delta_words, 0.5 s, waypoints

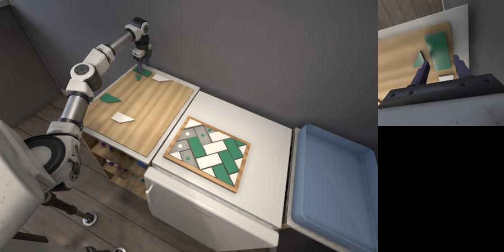R -178 637 875, 0 100 0, 43 0 90, 58. Base. Camera 1537, 10 80 60, 99 -13 0

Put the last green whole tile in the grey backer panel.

R down 23 near 1
